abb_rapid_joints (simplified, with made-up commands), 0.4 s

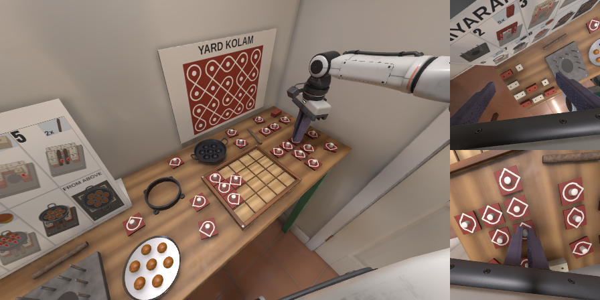R joints 101 51 -114 67 103 -79 -73, 550 -422 25, 0 0 -100, 100 -6 0, 11. L joints 31 117 -8 117 123 -100 21, 275 430 238, 0 0 -100, 0 -100 0, 128. Torso joints 328. Base. Head -16 45. Camera 148 -22 450, 68 -19 -71, -27 -96 0
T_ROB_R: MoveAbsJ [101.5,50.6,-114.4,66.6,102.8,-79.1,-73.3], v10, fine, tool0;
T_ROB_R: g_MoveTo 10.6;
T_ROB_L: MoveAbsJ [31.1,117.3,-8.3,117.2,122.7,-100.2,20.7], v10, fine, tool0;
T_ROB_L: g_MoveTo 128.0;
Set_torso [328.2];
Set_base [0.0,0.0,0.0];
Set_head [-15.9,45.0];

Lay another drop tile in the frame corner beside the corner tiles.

T_ROB_R: MoveAbsJ [103.5,51.2,-113.9,67.9,102.7,-81.2,-68.5], v40, fine, tool0;
T_ROB_R: g_MoveTo 0.4;
T_ROB_L: MoveAbsJ [31.2,117.3,-8.4,117.2,122.7,-100.2,20.7], v10, fine, tool0;
